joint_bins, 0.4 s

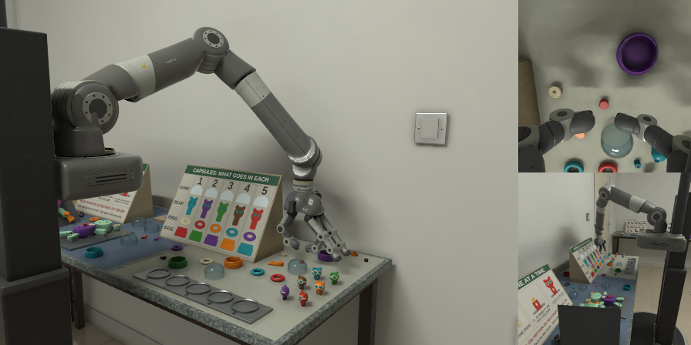R joints -2 61 -36 97 40 47 11, 569 -242 43, 0 0 -100, 8 -100 0, 22, tips 0 -24 158, 30 123 158, 0 22 160, -30 125 157. Torso joints 854. Base. Camera -376 -929 441, 73 67 -15, 67 -74 1

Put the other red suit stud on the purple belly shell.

133 139 134 122 136 120 127 37 128 128 128 128 128 128 128 128 128 128 128 128 128 128 128 128
